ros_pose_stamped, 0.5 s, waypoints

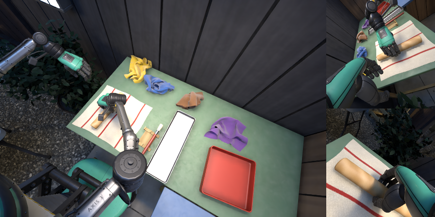R 505 36 786, 0 0 -100, 5 100 0, 35, tips 15 23 124, 21 73 125, 4 73 125, -12 72 122, -28 70 110. L 567 216 900, -1 0 -100, -16 99 0, 46, tips 15 -16 124, 21 -77 125, 4 -77 125, -12 -78 122, -27 -80 109. Base. Camera 307 -365 1560, 41 15 -90, 45 -89 5
right_pose: {position: {x: 0.5053, y: 0.0363, z: 0.7857}, orientation: {x: 0.026, y: 1.000, z: 0.001, w: 0.001}}
right_gripper: {position: 0.0348}
right_thumb: {thumb_x: 0.0155, thumb_y: 0.0230, thumb_z: 0.1239}
right_index: {index_x: 0.0207, index_y: 0.0727, index_z: 0.1255}
right_middle: {middle_x: 0.0045, middle_y: 0.0728, middle_z: 0.1251}
right_ring: {ring_x: -0.0123, ring_y: 0.0717, ring_z: 0.1218}
right_little: {little_x: -0.0276, little_y: 0.0698, little_z: 0.1095}
left_pose: {position: {x: 0.5668, y: 0.2160, z: 0.8999}, orientation: {x: 0.083, y: -0.997, z: -0.001, w: 0.003}}
left_gripper: {position: 0.0461}
left_thumb: {thumb_x: 0.0151, thumb_y: -0.0162, thumb_z: 0.1242}
left_index: {index_x: 0.0210, index_y: -0.0773, index_z: 0.1252}
left_middle: {middle_x: 0.0041, middle_y: -0.0773, middle_z: 0.1251}
left_ring: {ring_x: -0.0124, ring_y: -0.0783, ring_z: 0.1216}
left_little: {little_x: -0.0274, little_y: -0.0804, little_z: 0.1090}
base: {forward: 0.0000, left: 0.0000, turn_left: 0.000}

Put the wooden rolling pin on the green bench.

right_pose: {position: {x: 0.5047, y: 0.0360, z: 0.7862}, orientation: {x: 0.025, y: 1.000, z: 0.002, w: -0.001}}
right_gripper: {position: 0.0438}
right_thumb: {thumb_x: 0.0155, thumb_y: 0.0171, thumb_z: 0.1241}
right_index: {index_x: 0.0209, index_y: 0.0781, index_z: 0.1256}
right_middle: {middle_x: 0.0044, middle_y: 0.0782, middle_z: 0.1251}
right_ring: {ring_x: -0.0125, ring_y: 0.0775, ring_z: 0.1218}
right_little: {little_x: -0.0276, little_y: 0.0776, little_z: 0.1095}
left_pose: {position: {x: 0.5665, y: 0.2152, z: 0.8999}, orientation: {x: 0.083, y: -0.997, z: -0.001, w: 0.003}}
left_gripper: {position: 0.0456}
left_thumb: {thumb_x: 0.0153, thumb_y: -0.0161, thumb_z: 0.1241}
left_index: {index_x: 0.0210, index_y: -0.0774, index_z: 0.1251}
left_middle: {middle_x: 0.0041, middle_y: -0.0778, middle_z: 0.1249}
left_ring: {ring_x: -0.0124, ring_y: -0.0781, ring_z: 0.1216}
left_little: {little_x: -0.0273, little_y: -0.0806, little_z: 0.1090}
base: {forward: 0.0000, left: -0.0003, turn_left: 0.000}
